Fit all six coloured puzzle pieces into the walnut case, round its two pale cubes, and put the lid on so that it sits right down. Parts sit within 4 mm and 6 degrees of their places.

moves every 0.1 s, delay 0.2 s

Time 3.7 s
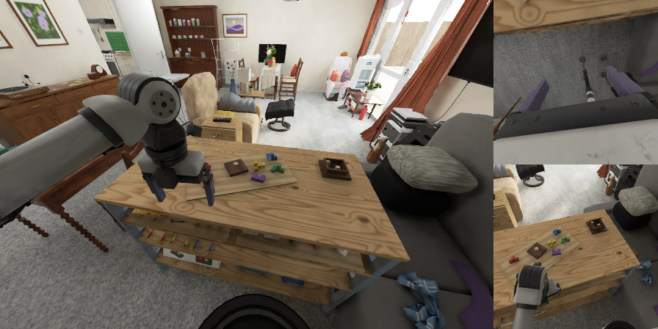C539 R466578313500600501599500489110e420547240

hold
B504499499
B515495497
B528491494
B541486492
B550483490
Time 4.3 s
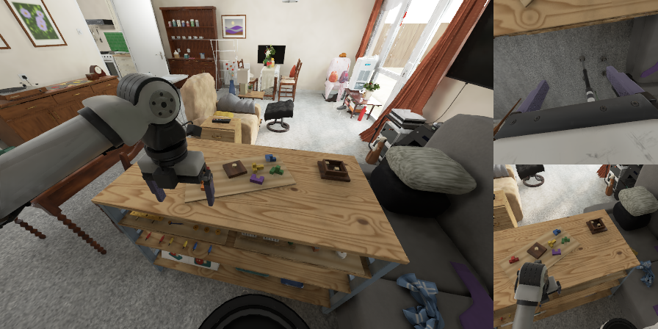C539 R466578314500600501599500489110e420547241

B555482489
B556482488
B552483489
B545485491
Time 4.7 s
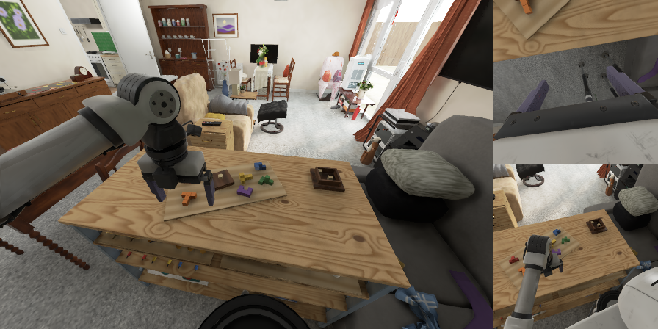C539 R466578313500600501599500489110e420547240

B534488493
B521493495
B508498498
hold
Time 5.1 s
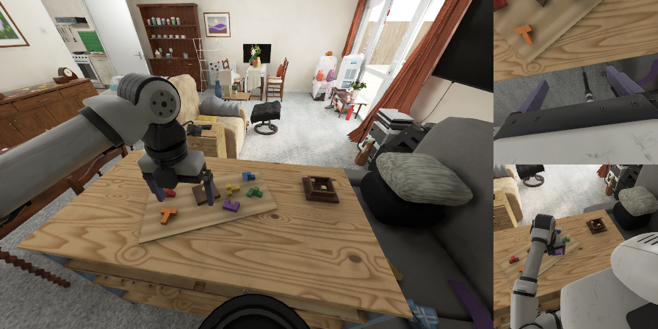C539 R466579313500600500599500489110e420546239

hold
hold
hold
hold
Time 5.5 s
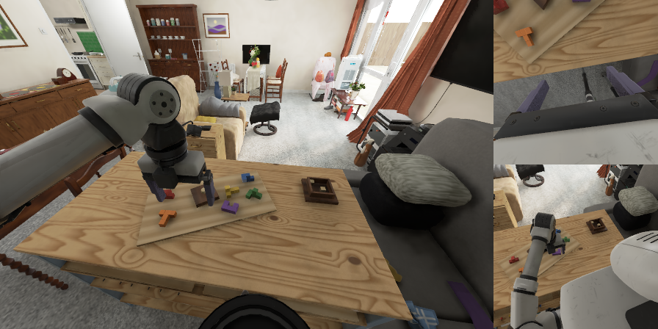C539 R466578313500600501599500489110e420547240

hold
R495504505500495500460
R489510512500489500460
R481516519500483500460
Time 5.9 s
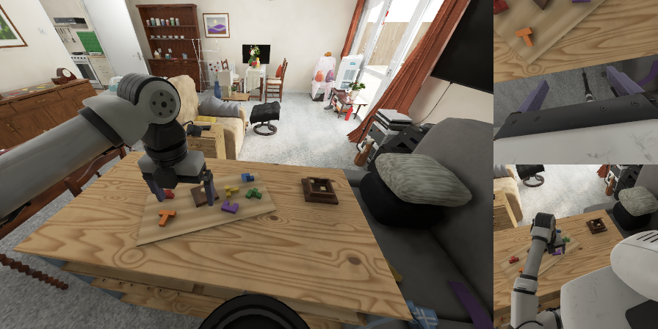C539 R466579314500600501600500492110e420547240

R476520524500478500460
R472523528500475500460e501497508
R471524529500474500460
R471524529500473501500
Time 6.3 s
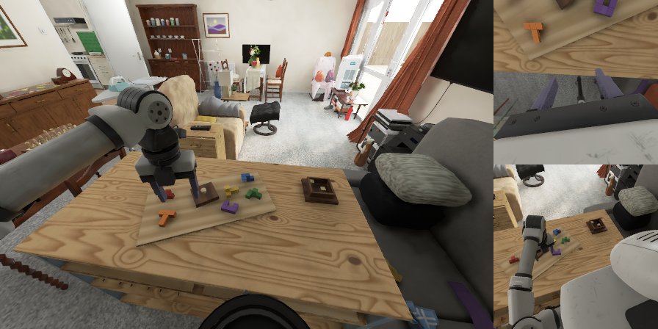C539 R456587324500600500597500523057e420546243

R471524529501473501500
R470524530501473501500
R470524530500473500500
R471524530500473500500
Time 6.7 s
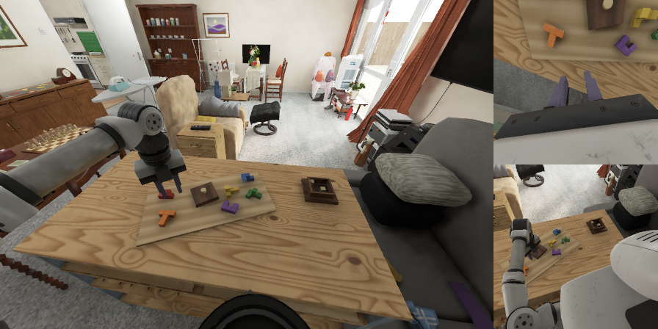C539 R443598337500600500580500560031e420547250

R471524530501473501500
R471524529501473501500
R471524529501473501500
R470524530500473501500
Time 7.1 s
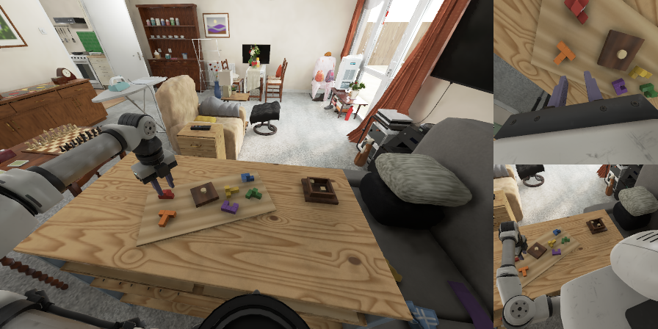C539 R430608350501600500550500587031e419551260

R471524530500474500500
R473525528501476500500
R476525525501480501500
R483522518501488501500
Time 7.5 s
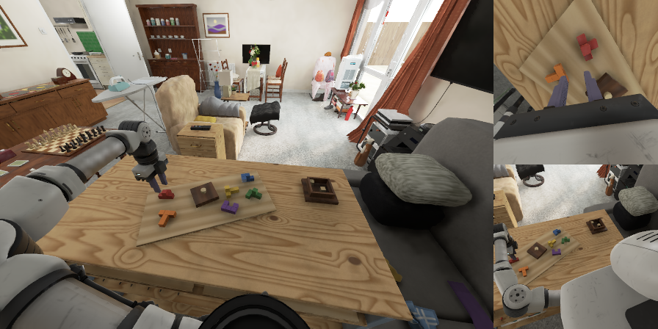C539 R418619363501600499513500599031e420557272

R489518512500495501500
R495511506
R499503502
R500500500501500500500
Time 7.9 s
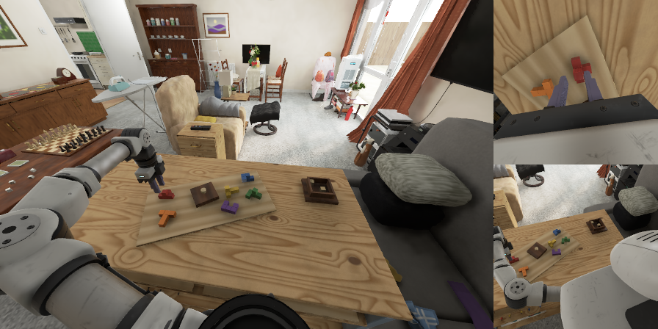C539 R413627368500600499502501600031e421562279

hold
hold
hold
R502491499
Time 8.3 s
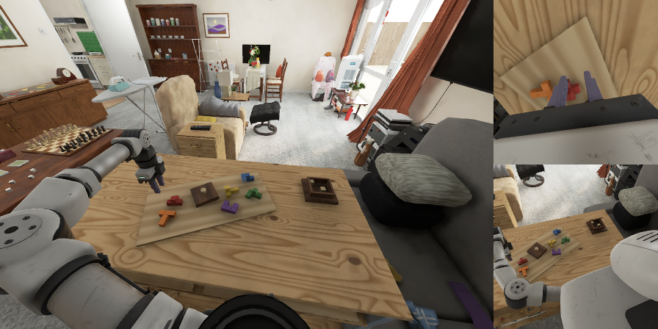C539 R413627368500600500502500600031e421562278

R505483497500499500500
R512485492500497500500
R521493487500496500500
R527504484500496500500
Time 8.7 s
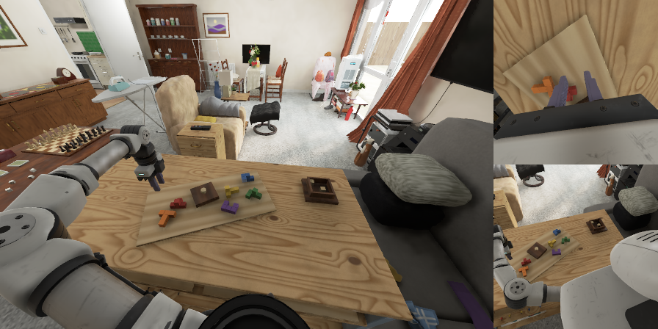C539 R415622367500600500500500600031e421559276

R527512484500497500500
R520515488e498498491
R512514493
R505508497499499499500
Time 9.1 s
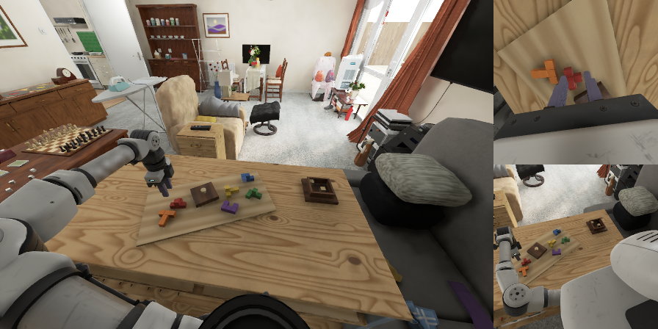C539 R426626360500600500496500600031e419557270

hold
R500500500500500500500
hold
hold
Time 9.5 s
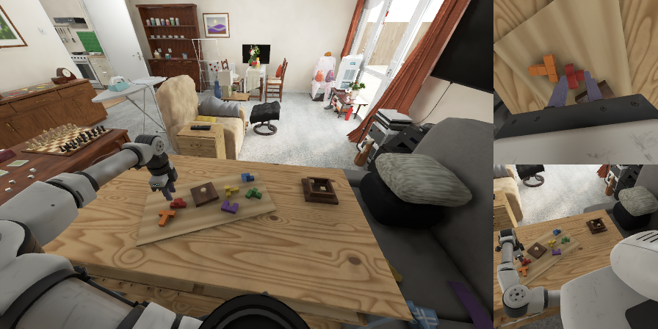C539 R427628360500600500495500600031e419557270

R500491500
R501483499
R507489495
R513501490
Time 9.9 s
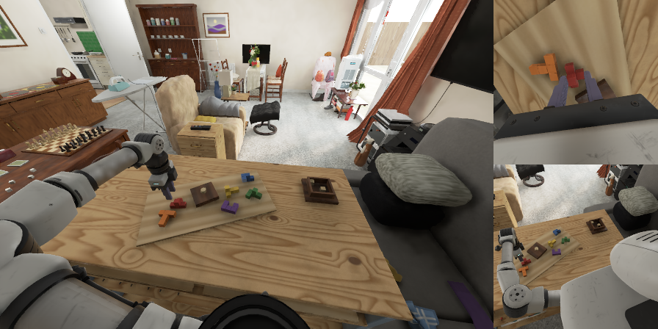C539 R427624359500600500495500600031e420555269

R511510492
R507513496
R503510498
hold
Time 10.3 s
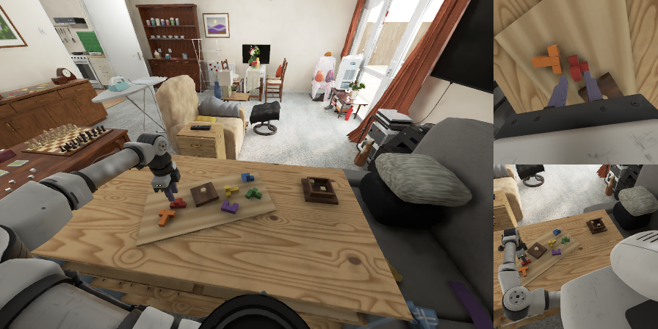C539 R432627356500600500495500600031e419556267

hold
hold
R500506500
R500512501
R500513501
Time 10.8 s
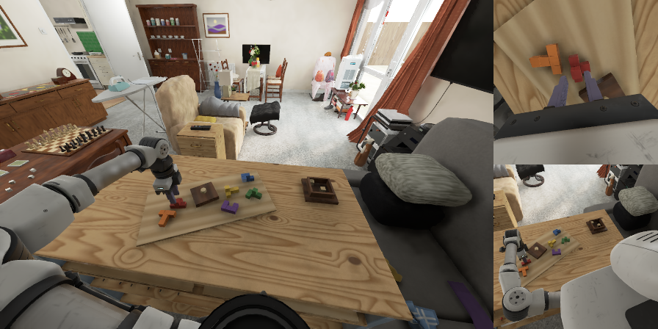C539 R432628356500600500495500600031e419556267

R500511501500500500481
R500507500
R500503500
hold
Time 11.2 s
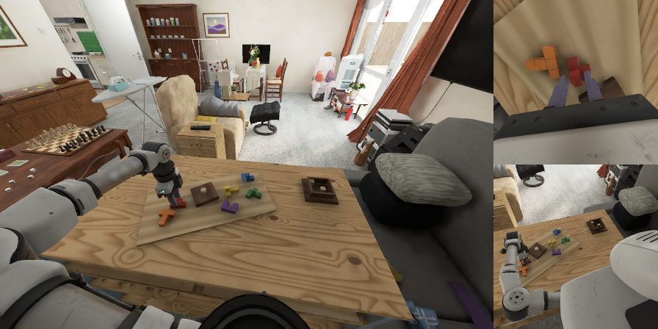C539 R432633356500600500495500600031e418559268

hold
hold
R500500500
hold
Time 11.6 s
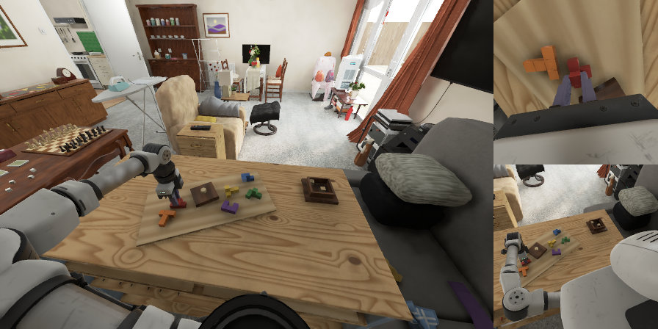C539 R432634356500600500495500600019e418559268

hold
R500489500
R500476500
R501466500
R504463500500501500500
R513470502500505500500
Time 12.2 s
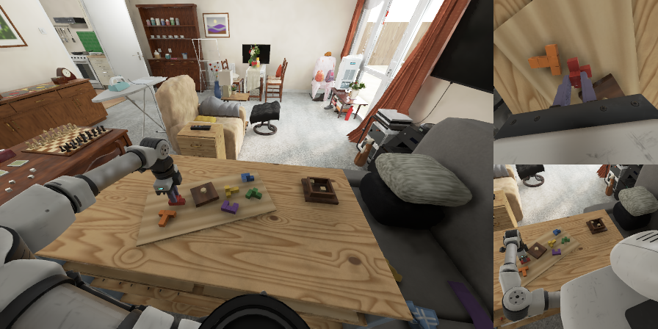C539 R432625356500600500495500600019e419555267

R524481504500509500500
R537491506500514500500e500508512
R546498507500517500500e500513517
R551501508500518499500
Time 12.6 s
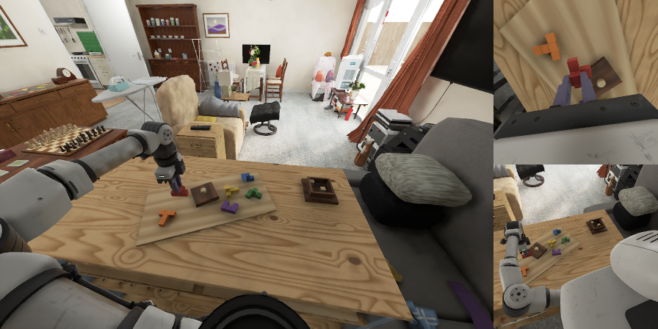C539 R442615358500600500508500600019e421552270

R555501508499519499500
R556501508500520500500
R555501508500520500500
R555501508500520499500
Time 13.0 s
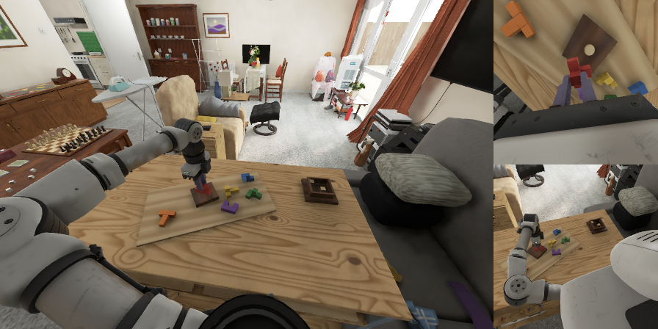C539 R466616361500600500536500593019e424554281

R555501508500520499500
R555501508500520500500
R555500508500520500500
R555500508500520500500
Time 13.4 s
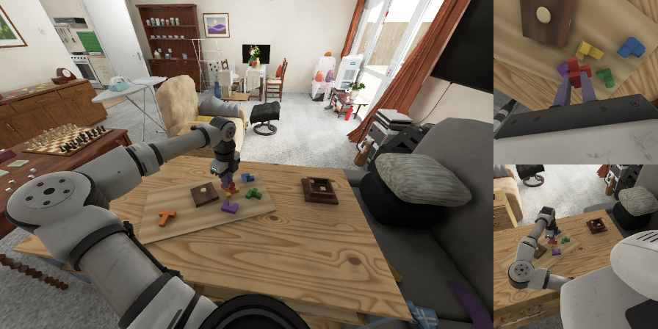C539 R490616364500600500563500578019e432555295

R555501508500520499500
R555501508500519499500
R555501508501519500500
R555501508501520500500
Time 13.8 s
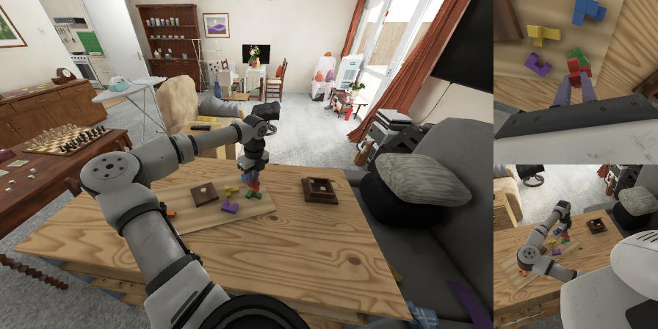C539 R514616368500600499583500555019e444556310

R555501508500520500500
R555500508500520499500
R555500508500520499500
R555501508501520500500
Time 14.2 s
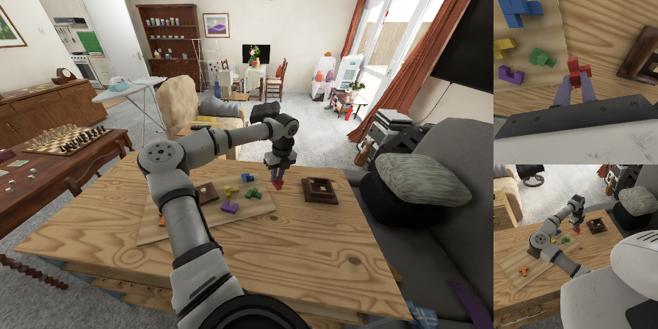C539 R539617371500600499596500527019e462558324

R554501508501519500500
R551501508500518499500
R545502507500516499500
R534505505501510500500
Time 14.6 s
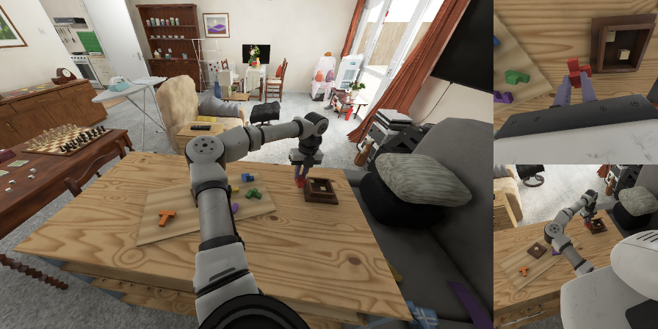C539 R562617375500600499600500498019e482561332

R522507503501505500500
R511504502
hold
hold
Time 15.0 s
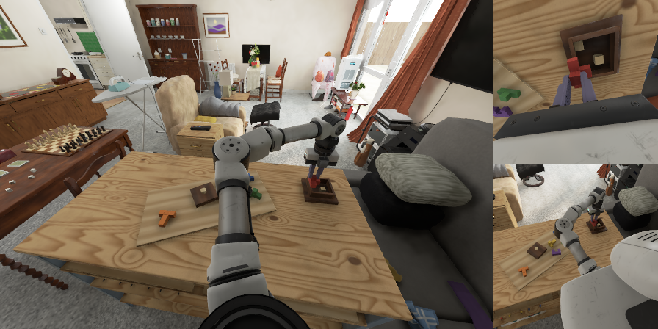C539 R573619376500600500599500488019e492563335

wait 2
R504504500500501500500
R507509500
R508510500
R506508500
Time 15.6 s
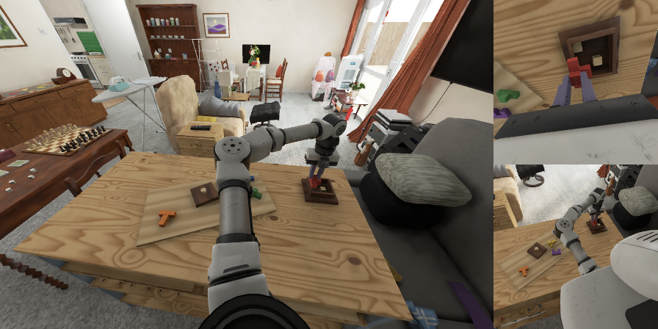C539 R574620376500600500599500487019e494564335

R503504500500501500500
R501501500
hold
hold
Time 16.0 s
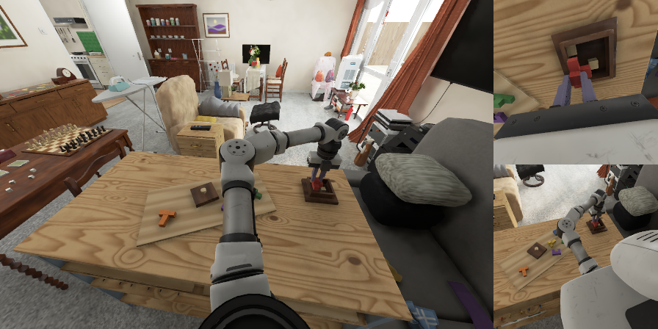C539 R576623376500600500599500486019e495565335

R500501500
R501502500500499500500
R501506500
R500511500
R500513500
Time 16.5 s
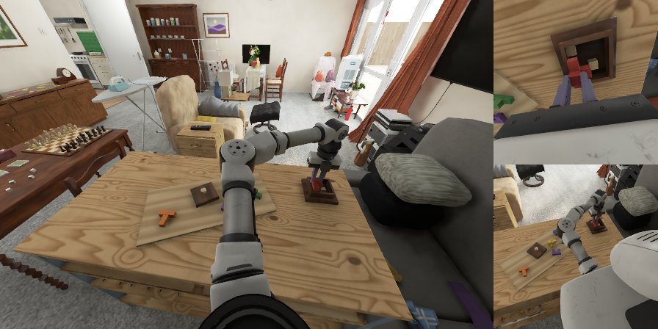C539 R577625376500600500599500487019e496566335

R500512500
R500513499
R500515500
R500507500
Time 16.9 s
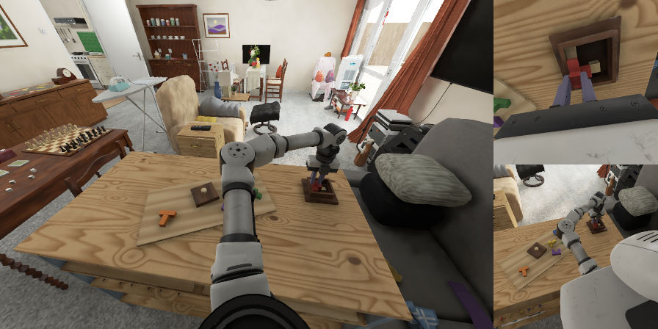C539 R576630376500600500599500487019e495568336

hold
R501501500
hold
R501501500500500500510
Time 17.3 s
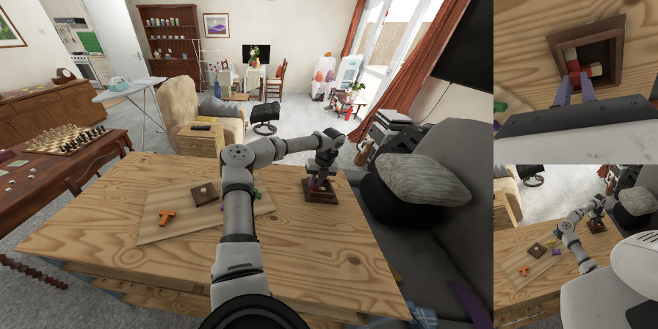C539 R576632376500600500599500487019e495569336

R500501500500500499506
hold
hold
R501500501500500500500
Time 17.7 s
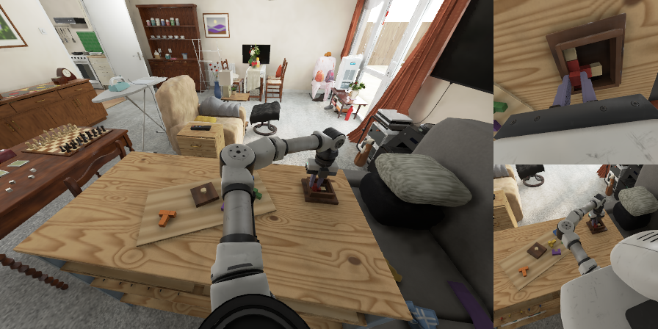C539 R576632376500600500599500487025e495569336

hold
hold
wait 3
R499489500
R498479500
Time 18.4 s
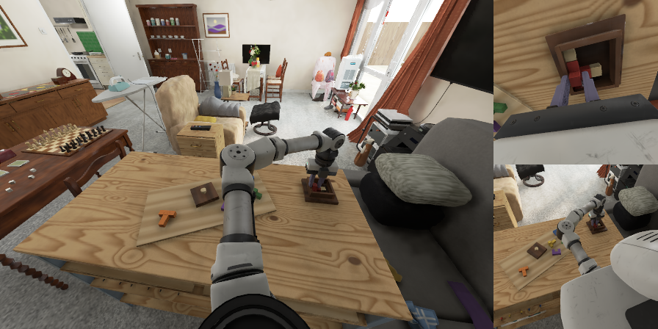C539 R577632376500600500599500487025e495569336

R490477499500499500500
R479482499500497500507
R465489500500495500500
R453497499499494500500
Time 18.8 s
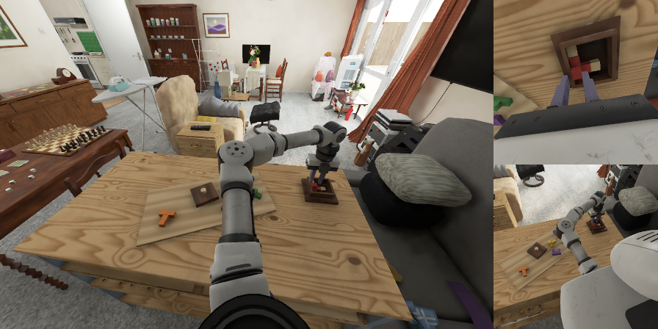C539 R573624376500600500599500488025e491565335

R445501499499493500500
R441501499500493500500
R439500498500493500500
R439500498499492501500
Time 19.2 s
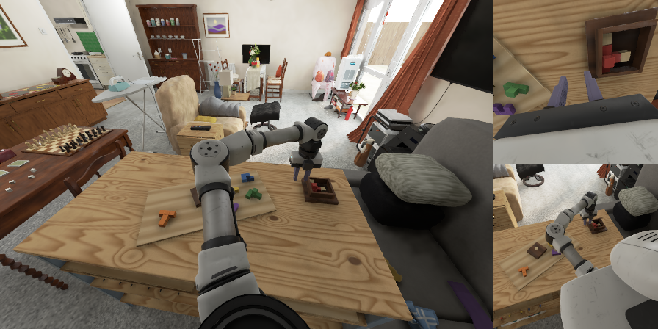C539 R552622376501600500600499498032e471563329

R439501499499492501500
R439501499500492500500e460496473
R438501498500492500500
R438501498499492500500
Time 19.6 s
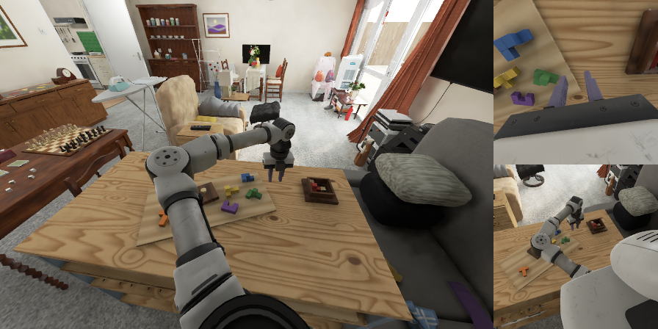C539 R525623375500600500600500510032e451562318

R439501499499493500500
R440501499500493501500
R444503499500493501500
R451505498500494500500
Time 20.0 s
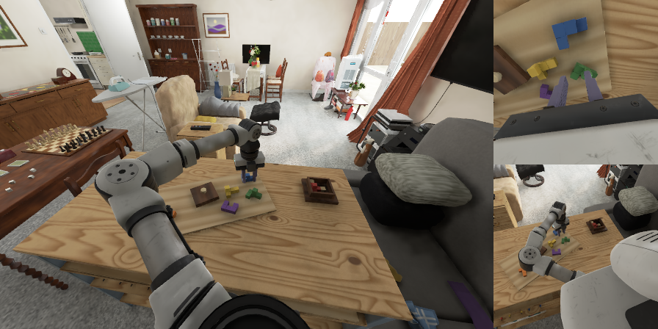C539 R498623375501600500598499521032e437562305

R465509499500496500500
R479511500
R491507500
R497502500
